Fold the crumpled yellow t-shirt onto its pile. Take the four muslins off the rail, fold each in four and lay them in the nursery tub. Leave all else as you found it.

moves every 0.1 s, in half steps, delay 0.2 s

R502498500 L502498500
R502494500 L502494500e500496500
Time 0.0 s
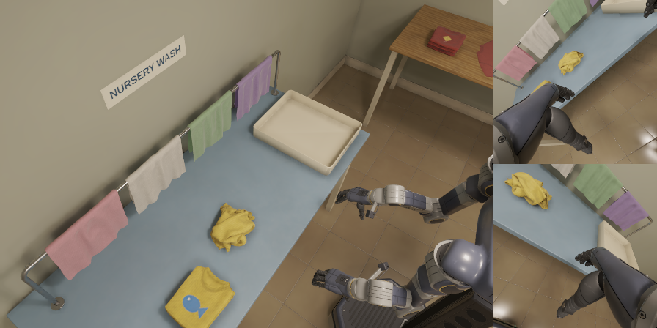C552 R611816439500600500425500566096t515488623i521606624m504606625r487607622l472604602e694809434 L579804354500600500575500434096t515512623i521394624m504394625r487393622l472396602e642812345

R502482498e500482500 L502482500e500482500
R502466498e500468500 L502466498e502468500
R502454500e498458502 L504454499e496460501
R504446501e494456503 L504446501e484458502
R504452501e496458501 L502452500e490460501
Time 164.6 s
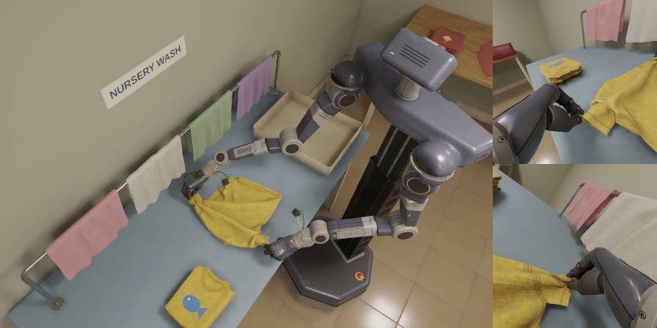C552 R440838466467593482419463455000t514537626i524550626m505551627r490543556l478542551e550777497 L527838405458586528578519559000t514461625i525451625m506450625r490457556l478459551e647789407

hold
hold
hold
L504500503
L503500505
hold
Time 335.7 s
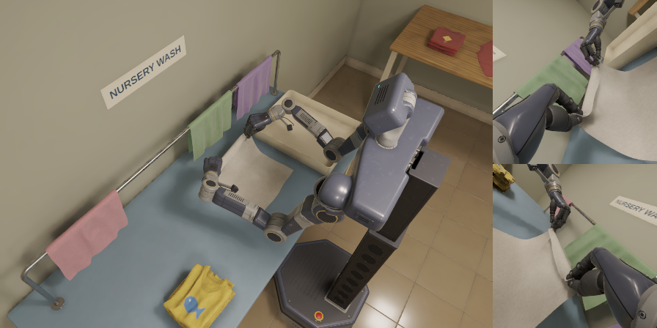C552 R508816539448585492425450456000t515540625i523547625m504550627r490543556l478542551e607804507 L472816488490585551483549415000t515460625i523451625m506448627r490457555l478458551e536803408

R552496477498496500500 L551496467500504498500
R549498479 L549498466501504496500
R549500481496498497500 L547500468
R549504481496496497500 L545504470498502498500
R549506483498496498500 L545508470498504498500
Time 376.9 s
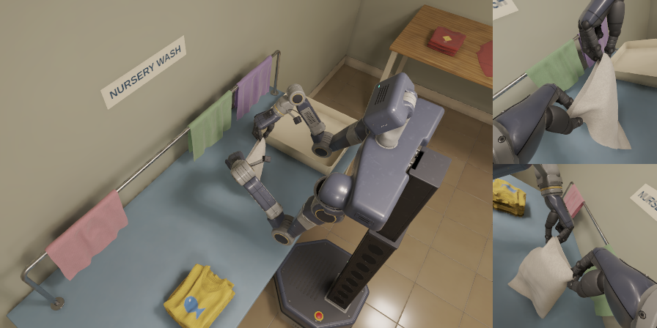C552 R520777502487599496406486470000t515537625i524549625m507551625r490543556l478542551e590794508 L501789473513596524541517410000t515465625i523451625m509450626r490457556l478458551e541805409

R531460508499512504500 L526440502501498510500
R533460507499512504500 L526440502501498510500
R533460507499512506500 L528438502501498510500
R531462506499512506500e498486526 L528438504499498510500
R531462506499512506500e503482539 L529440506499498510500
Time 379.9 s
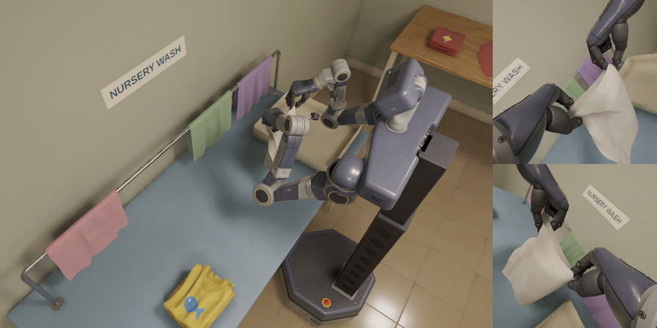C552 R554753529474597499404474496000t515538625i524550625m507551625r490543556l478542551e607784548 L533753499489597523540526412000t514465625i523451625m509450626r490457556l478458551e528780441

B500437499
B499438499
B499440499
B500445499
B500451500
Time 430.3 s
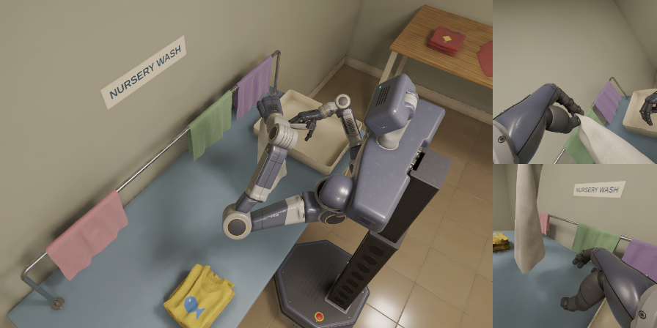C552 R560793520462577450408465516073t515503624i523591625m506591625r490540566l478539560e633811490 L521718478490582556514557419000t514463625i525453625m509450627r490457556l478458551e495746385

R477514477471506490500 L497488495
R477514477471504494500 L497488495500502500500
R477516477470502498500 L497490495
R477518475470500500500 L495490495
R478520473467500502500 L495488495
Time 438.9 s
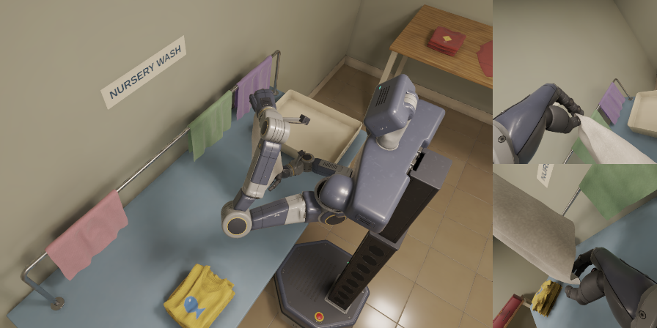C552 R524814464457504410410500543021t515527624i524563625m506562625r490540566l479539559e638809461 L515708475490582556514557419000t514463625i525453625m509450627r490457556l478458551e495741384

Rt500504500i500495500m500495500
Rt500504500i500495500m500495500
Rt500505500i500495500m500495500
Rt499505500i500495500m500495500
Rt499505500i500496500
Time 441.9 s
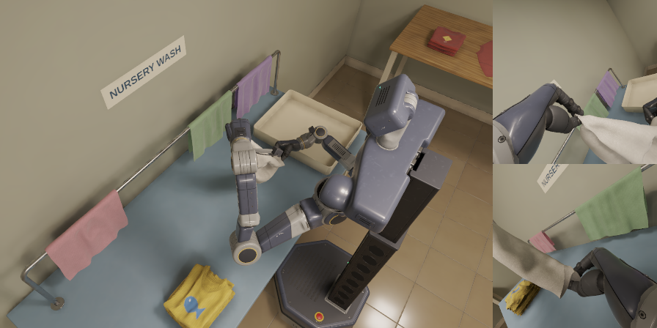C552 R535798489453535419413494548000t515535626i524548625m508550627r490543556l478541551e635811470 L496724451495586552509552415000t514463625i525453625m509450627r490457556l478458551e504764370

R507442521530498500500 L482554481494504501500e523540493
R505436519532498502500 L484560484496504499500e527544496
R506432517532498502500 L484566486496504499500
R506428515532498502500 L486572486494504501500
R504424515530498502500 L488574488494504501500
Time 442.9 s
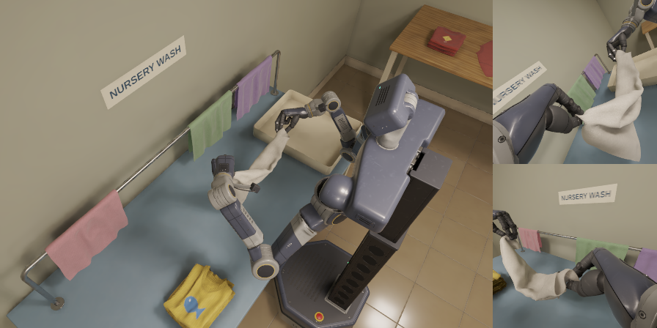C552 R537763500453574451412469537000t515535626i524548625m508550627r490543556l478541551e621801519 L486761442500590544501544410000t514463625i525453625m509450627r490457556l478458551e521788368

R496438499525494508500 L505560507
R494440497523494509500 L510558514
R493440495521494509500 L518556519
R491440493521494511500 L523556525
R488442488523494511500 L526556534e542528518
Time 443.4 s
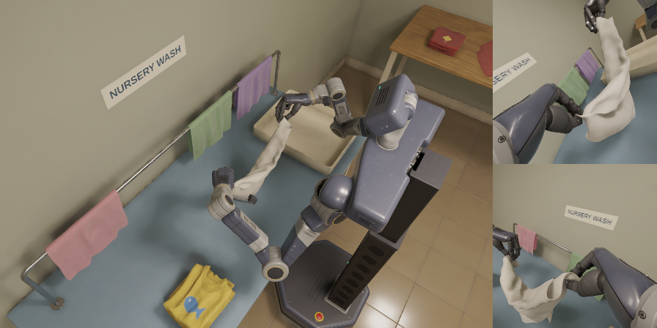C552 R535746501450581469414455524000t515535626i524548625m508550627r490543556l478541551e610784536 L487779444500591543500543409000t514463625i525453625m509450627r490457556l478458551e532798372

R486444486523494509500 L531554541
R486444484523494509500 L534552543
R484444482521494511500 L540552550
R483444479521494511500 L543552554
R481446477523494509500e470438512 L544550559
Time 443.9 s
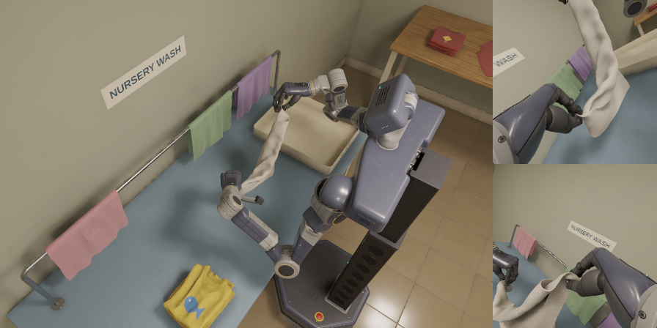C552 R530730498444581484417444508000t515535626i524548625m508550627r490543556l478541551e600767543 L494795455500591542500542409000t514463625i525453625m509450627r490457556l478458551e545806379

R481450475523494509500 L546546561
R488466482515496506500 L533530541
hold
hold
L500498498
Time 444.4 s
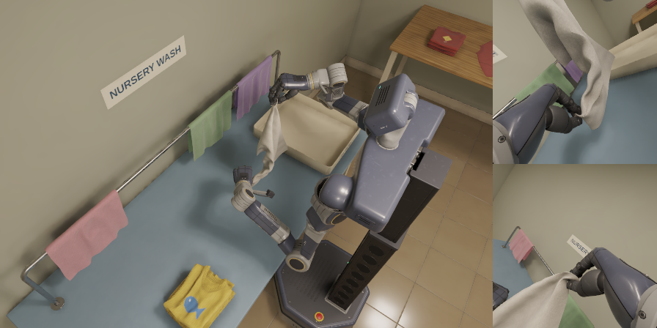C552 R525718494439579495421439493000t515535626i524548625m508550626r490543556l478541551e593755544 L504806468500591542500542409000t514463625i525453625m509450627r490457556l478458551e555809385

hold
hold
hold
L501500496t502490497i499498500m498500498r499501502l500501501
Lt501511500i502481503m499483500r500502506l501502505
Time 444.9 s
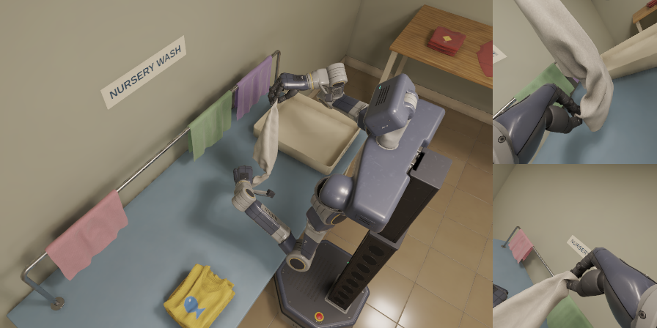C552 R525718494439579495421439494000t515535626i524548625m508549626r490543556l478541551e593755544 L504806468500591542500542409000t514463625i525453625m509450627r490457556l478458551e555809385

L501500496t501526500i500467502m500472500r500502505
L501498496t501530500i502467500m499471500r500502507l501501506
L499498496t500519499i499480498m499480499r500501505
L499498496i499490498l500500503
L501500496r500500502
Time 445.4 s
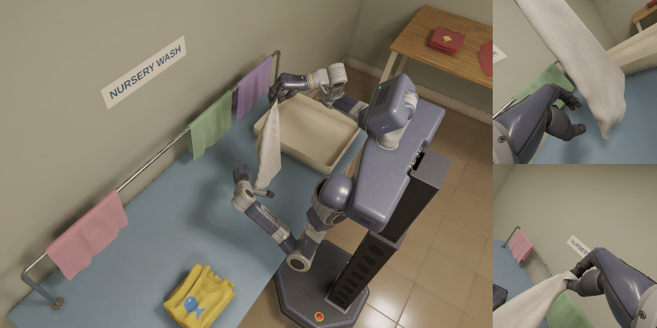C552 R525718494439579495421439494000t515535626i524548625m508549626r490543556l478541551e593755544 L504806468500591542500542409053t515488625i525421627m507420626r490460563l479461557e555809385

L501500496i499498499
L501498496
L501498496
L501500496
L499500496
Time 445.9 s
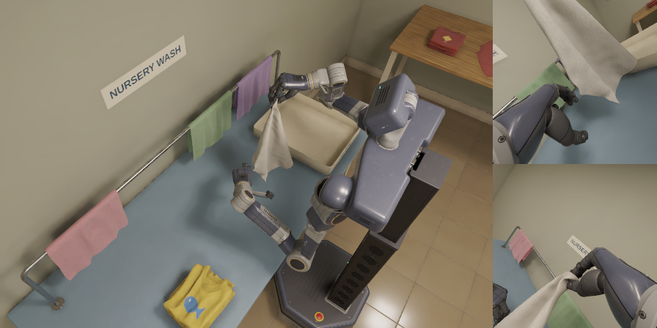C552 R525718494439579495421439494000t515535626i524548625m508549626r490543556l478541551e593755544 L503806467500591542500542409063t515492624i524415625m507414626r490460566l479461559e555809385

hold
hold
L502498498
hold
hold
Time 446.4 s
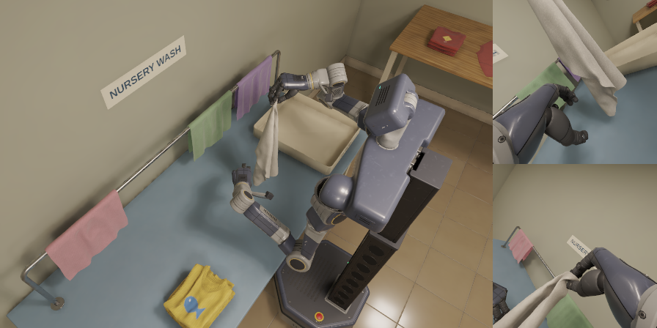C552 R525718494439579495421439494000t515535626i524548625m508549626r490543556l478541551e593755544 L503806466500591542500542409063t515492624i524415625m507414626r490460566l479461559e554809385

hold
L490482472495496493500
L479464449490490486500
L476458442488488486500e452482469
L477460444488488486500e452480467
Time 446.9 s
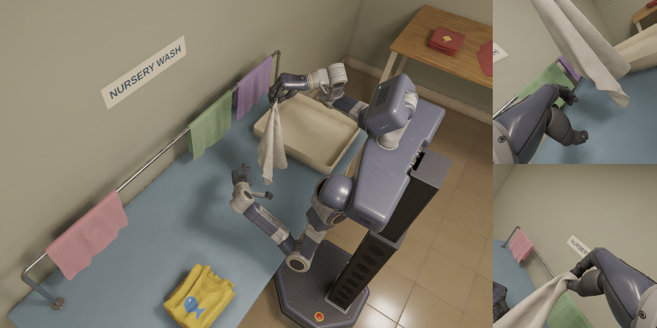C552 R525718494439579495421439494000t515535626i524548625m508549626r490543556l478541551e593755544 L501803462502592540504540408063t515492624i524415625m507414626r490460566l479461559e550808382

L483466451488488486500
L486472458488488484500
L489476464492488483500
L490482468497488479500
L492486471501488476500
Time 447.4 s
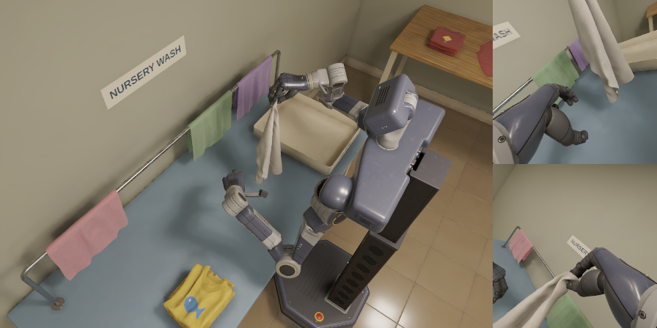C552 R525718494439579495421439494000t515535626i524548625m508549626r490543556l478541551e593755544 L496794448512595530520528406063t515492624i524415625m507414626r490460566l479461559e540803376

L494488473506488473500
L493490475506486473500
L493490477506486473500
L495492479506488473500
L497494479506486473500
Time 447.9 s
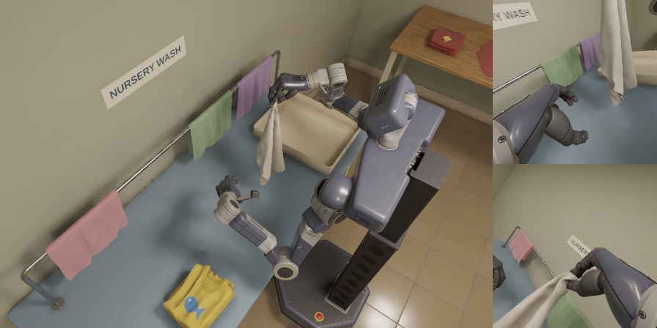C552 R525718494439579495421439494000t515535626i524548625m508549626r490543556l478541551e593755544 L494791441530588536538524410063t515492624i524415625m507414626r490460566l479461559e539802374

L499496482506486473500
L500496486506486473500
L502496488506486473500
L501498490506488475500
L501500494504494484500
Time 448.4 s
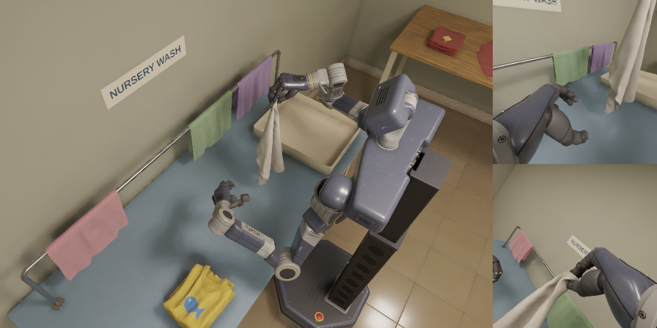C552 R525718494439579495421439493000t515535626i524548625m508549626r490543556l478541551e593755544 L493789437547575546555516418063t515492624i524415625m507414626r490460566l479461559e540803374

L502500498501498494500
hold
hold
hold
hold
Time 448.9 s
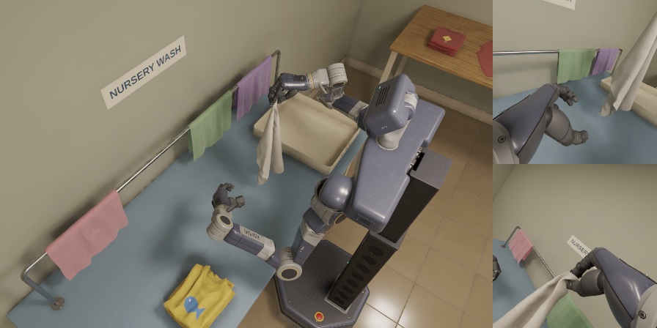C552 R525718494439579495421439494000t515535626i524548625m508549626r490543556l478541551e593755544 L493789436552569550560512421063t515492624i524415625m507414626r490460566l479461559e541803374

hold
hold
hold
hold
hold
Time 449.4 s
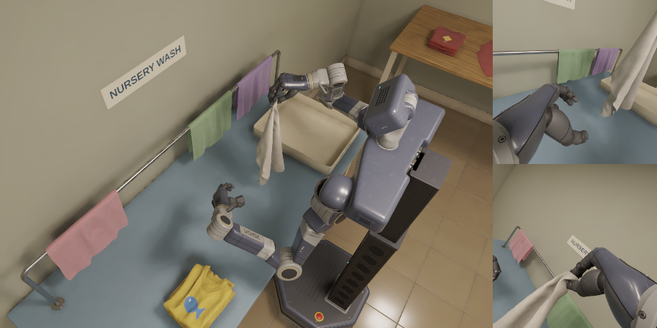C552 R525718494439579495421439494000t515535626i524548625m508549626r490543556l478541551e593755544 L493789436552569550560512421063t515492624i524415625m507414626r490460566l479461559e541803374

hold
hold
hold
hold
hold
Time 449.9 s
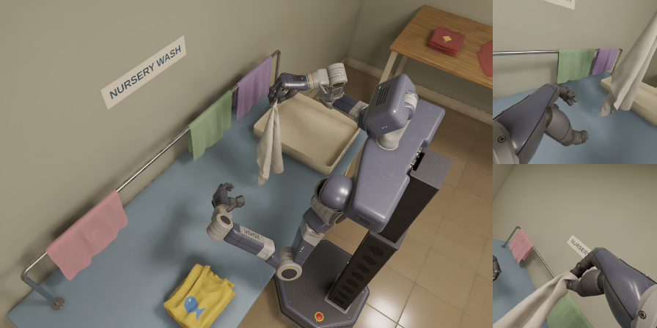C552 R525718494439579495421439494000t515535626i524548625m508549626r490543556l478541551e593755544 L493789436552569550560512421063t515492624i524415625m507414626r490460566l479461559e541803374

hold
hold
hold
hold
hold
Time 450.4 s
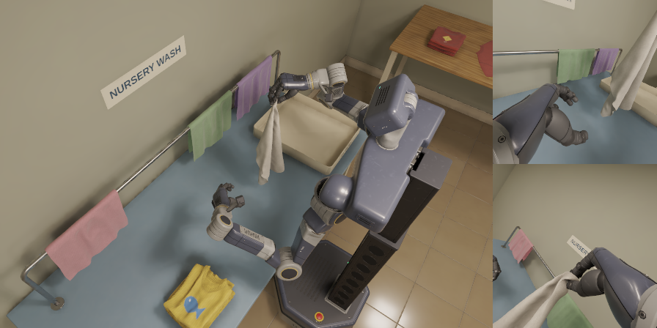C552 R525718494439579495421439494000t515535626i524548625m508549626r490543556l478541551e593755544 L493789436552569550560512421063t515492624i524415625m507414626r490460566l479461559e541803374

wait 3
R502498500502490500500 L502498500502500498500
R502498502502482498500 L502500500505498495500
R502498502503480496500 L502500500505498493500
R502498500503478496500 L502500498505498495500
R502498500503478496500 L502500498505498495500
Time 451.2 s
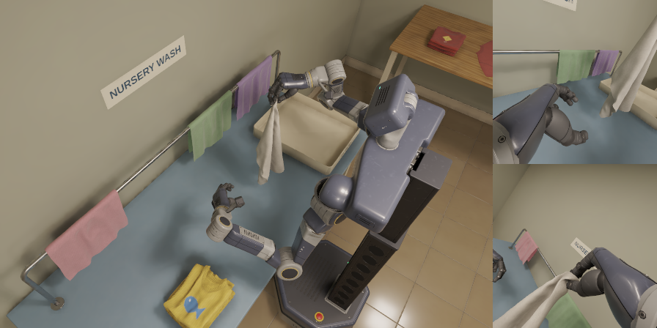C552 R525718494441580490422440484000t515535626i524548625m508549626r490543556l478541551e594757544 L493789436554566552561512421063t515492624i524415625m507414626r490460566l479461559e542803375

R504498503503480496500 L502500498505500493500
R504498501503480496500 L502500498505500493500
R502498500503478496500 L502500498505498495500
R500500500503478496500 L502500498505498495500
R502500500503480496500 L502498500505498495500
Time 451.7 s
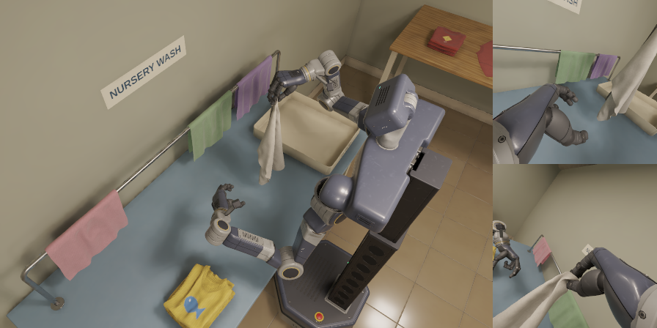C552 R525718494447582480425444467000t515535626i524548625m508549626r490543556l478541551e594758544 L493789436557560556562512423063t515492624i524415625m507414626r490460566l479461559e543804375

R502498502503480496500 L502498500505498493500
R502498502502480498500 L502500498505500493500
R502498500502480498500 L502500498503500494500
R502498498503478496500 L502500498503498494500e503500494
R502498500503478496500 L502500498505498493500
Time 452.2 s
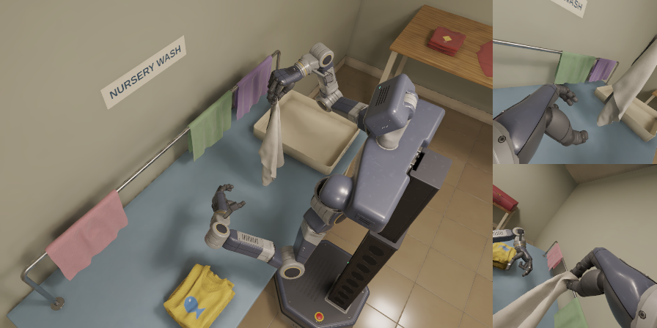C552 R525718494454584473431447451000t515535626i524548625m508549626r490543556l478541551e592758542 L493789436560554559564511424063t515492624i524415625m507414626r490460566l479461559e544805376

R502498500503480496500 L502500498505498493500
R502498500503480496500 L502500500505500495500
R502498500503480496500 L502500500505500495500
R500500500503480496500 L502500500505498495500
R500500500503478496500 L502500498505498495500
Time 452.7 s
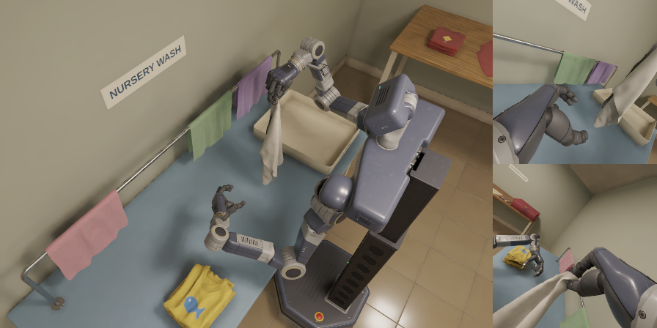C552 R525718494463587466441450437000t515535626i524548625m508549626r490543556l478541551e589755541 L493789436563547562566511425063t515492624i524415625m507414626r490460566l479461559e545805376

R502498500503478496500 L502500498505498493500
R502498500503480496500 L502500498505498493500
R502498500503480496500 L502500498505498495500
R502498500503480496500 L502500498505500495500
R502498500503480496500 L502500500505500493500
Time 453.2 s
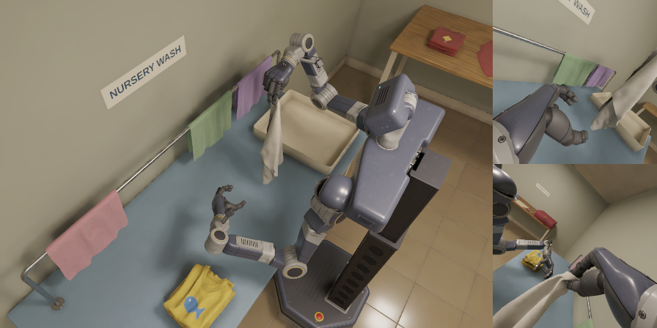C552 R525718494474589462453454425000t515535626i524548625m508549626r490543556l478541551e584751539 L493789436564540565568510427063t515492624i524415625m507414626r490460566l479461559e546806377

R500498500505480497500 L502500500505498493500
R500498500505480497500e490474497 L502500500505498495500
R502500498503480496500 L502500498505500495500
R504500501500488498500e500486502 L504498499503500496500
R502498500500496500500 L504498501
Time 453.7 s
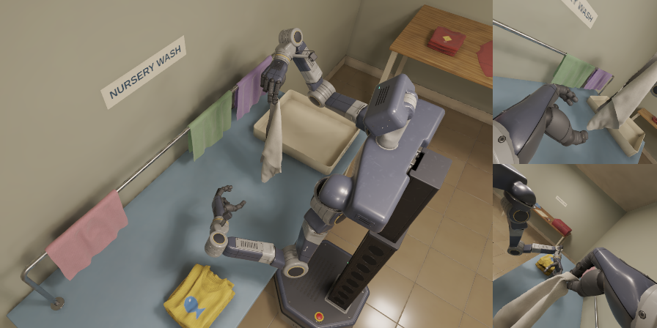C552 R525718494485591461467458415000t515535626i524548625m508549626r490543556l478541551e581746537 L493789436566533567569509428063t515492624i524415625m507414626r490460566l479461559e547806378

R504498501
hold
hold
hold
hold
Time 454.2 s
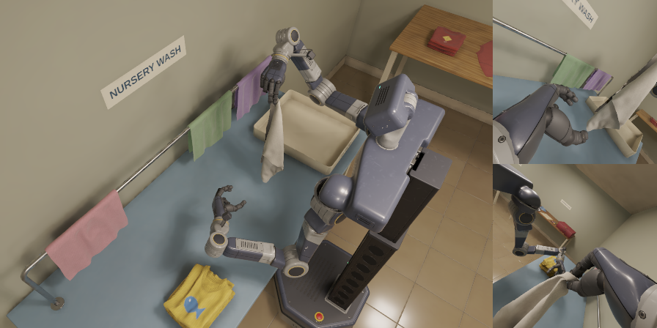C552 R525718494486591460469458415000t515535626i524548625m508549626r490543556l478541551e581745538 L493789436566533568569509428063t515492624i524415625m507414626r490460566l479461559e548806378

hold
hold
hold
hold
hold
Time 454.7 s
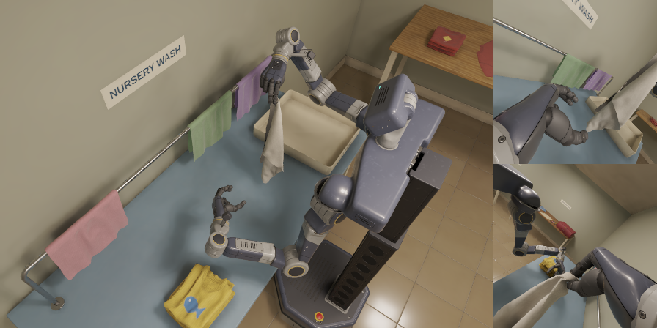C552 R525718494486591460469458415000t514535626i524548625m508549626r490543556l478541551e581745538 L493789436566533568569509428063t515492624i524415625m507414626r490460566l479461559e548806378

hold
hold
hold
hold
hold
hold
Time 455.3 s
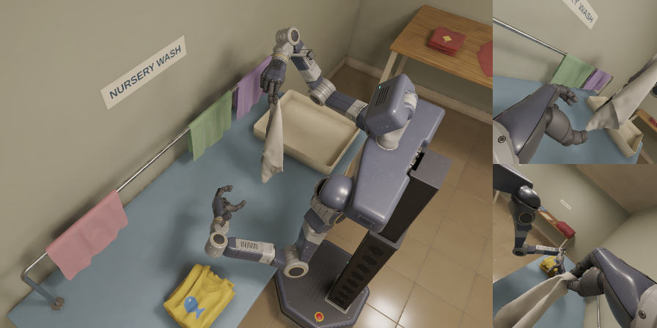C552 R525718494486591460469458415000t514535626i524548625m508549626r490543556l478541551e581745538 L493789436566533568569509428063t515492624i524415625m507414626r490460566l479461559e548806378

hold
hold
hold
hold
hold
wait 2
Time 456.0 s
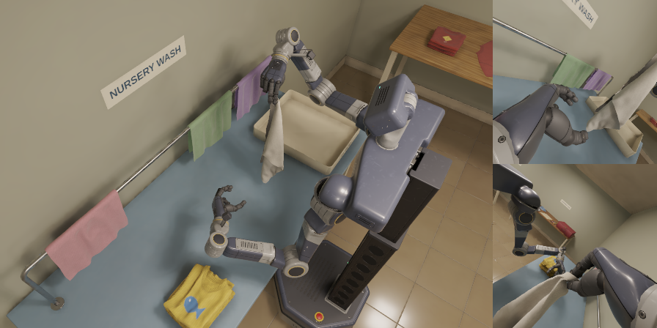C552 R525718494486591460469458415000t514535626i524547625m508549626r490543556l478541551e581745538 L493789436566533568569509428063t515492624i524415625m507414626r490460566l479461559e548806378

hold
hold
hold
hold
hold
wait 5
